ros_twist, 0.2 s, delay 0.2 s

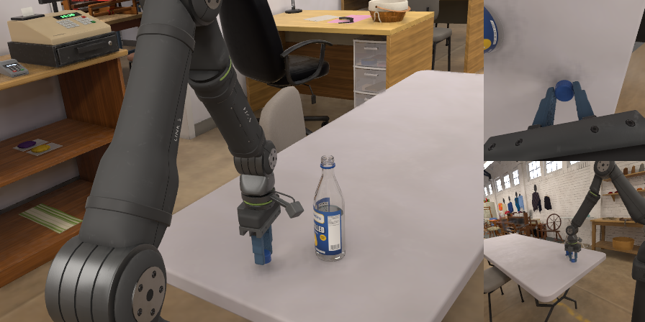R 477 121 37, 0 0 -100, -97 -24 0, 30. Camera -300 -516 672, 70 60 -38, 62 -78 -9

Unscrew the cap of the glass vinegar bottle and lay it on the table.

twist: {linear: {x: 0.003, y: 0.000, z: -0.027}, angular: {x: 0.00, y: 0.00, z: 0.00}}
gripper: {position: 0.000}
